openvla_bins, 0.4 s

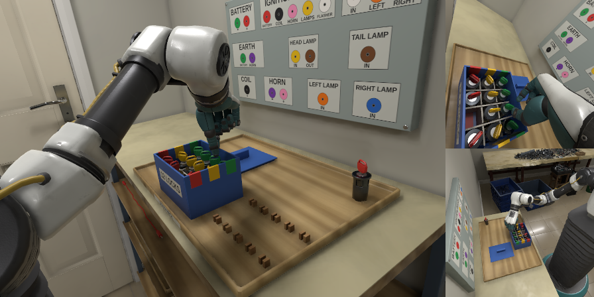R -14 -5 562, 13 87 47, 7 -48 88, 6, tips 15 32 124, 15 61 125, 7 44 72, -10 40 64, -21 40 56. Base. Camera 1163, -11 -93 -35

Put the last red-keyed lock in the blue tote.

189 121 101 137 193 166 17 128 128 128 128 128 128 127 128 129 128 128 129 128 127 131 128 128 128
